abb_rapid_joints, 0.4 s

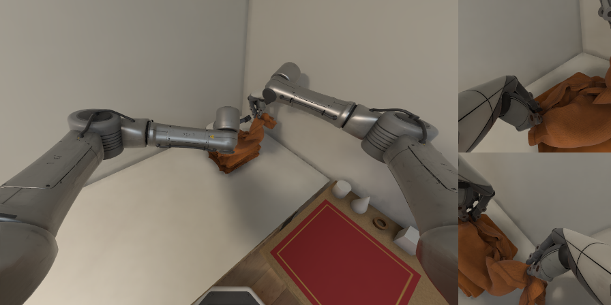R joints 70 40 -61 80 65 -57 6, 812 -127 184, 11 -13 -99, 70 71 -1, 0, tips 17 41 135, 26 55 136, 7 57 136, -11 52 130. L joints 74 30 -86 96 43 -90 125, 704 38 108, 6 -9 -99, -80 -60 0, 0, tips 17 -40 135, 25 -55 136, 7 -57 136, -11 -52 131. Torso joints 723. Base. Head 0 46. Camera 138 -1 642, 69 0 -72, 0 -100 0
T_ROB_R: MoveAbsJ [69.5,39.7,-61.5,79.5,64.8,-56.8,5.8], vmax, fine, tool0;
T_ROB_R: g_MoveTo 0.0;
T_ROB_R: Set_thumb [16.8,40.7,135.3];
T_ROB_R: Set_index [26.3,54.8,135.8];
T_ROB_R: Set_middle [6.7,57.3,136.1];
T_ROB_R: Set_ring [-10.9,51.8,130.3];
T_ROB_L: MoveAbsJ [74.4,30.0,-85.6,95.6,42.5,-89.9,125.1], vmax, fine, tool0;
T_ROB_L: g_MoveTo 0.1;
T_ROB_L: Set_thumb [16.7,-39.5,134.8];
T_ROB_L: Set_index [24.9,-55.0,136.0];
T_ROB_L: Set_middle [6.7,-56.6,135.8];
T_ROB_L: Set_ring [-10.9,-51.5,131.3];
Set_torso [723.2];
Set_base [0.0,0.0,0.0];
Set_head [0.1,46.1];

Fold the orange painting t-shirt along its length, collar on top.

T_ROB_R: Set_thumb [18.7,61.2,127.7];
T_ROB_R: Set_index [22.3,43.5,131.5];
T_ROB_R: Set_middle [5.9,51.1,133.0];
T_ROB_R: Set_ring [-10.9,51.7,130.2];
T_ROB_L: g_MoveTo 0.0;
T_ROB_L: Set_thumb [18.2,-58.0,128.2];
T_ROB_L: Set_index [22.4,-44.6,132.4];
T_ROB_L: Set_middle [6.2,-50.3,132.6];
T_ROB_L: Set_ring [-10.9,-51.4,131.3];
Set_base [0.1,0.0,0.0];
